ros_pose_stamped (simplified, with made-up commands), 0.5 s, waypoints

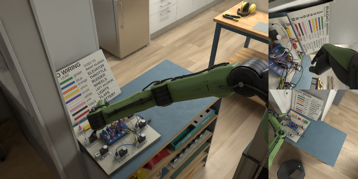R 227 -679 1071, -74 6 -67, -14 -99 6, 2, tips 15 35 124, 16 59 126, 7 44 74, -10 40 66. Base. Camera 732 8 1941, -52 -54 -66, -69 72 -4
pose: {position: {x: 0.2272, y: -0.6787, z: 1.0706}, orientation: {x: -0.912, y: 0.076, z: 0.403, w: 0.002}}
gripper: {position: 0.0019}
thumb: {thumb_x: 0.0149, thumb_y: 0.0345, thumb_z: 0.1243}
index: {index_x: 0.0156, index_y: 0.0593, index_z: 0.1258}
middle: {middle_x: 0.0066, middle_y: 0.0435, middle_z: 0.0738}
ring: {ring_x: -0.0098, ring_y: 0.0400, ring_z: 0.0658}
base: {forward: 0.0000, left: 0.0000, turn_left: 0.000}

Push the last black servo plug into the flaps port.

pose: {position: {x: 0.2241, y: -0.6805, z: 1.0697}, orientation: {x: -0.912, y: 0.077, z: 0.404, w: 0.002}}
gripper: {position: 0.0023}
thumb: {thumb_x: 0.0149, thumb_y: 0.0338, thumb_z: 0.1240}
index: {index_x: 0.0155, index_y: 0.0592, index_z: 0.1258}
middle: {middle_x: 0.0065, middle_y: 0.0435, middle_z: 0.0739}
ring: {ring_x: -0.0098, ring_y: 0.0404, ring_z: 0.0656}
base: {forward: 0.0000, left: 0.0000, turn_left: -0.245}
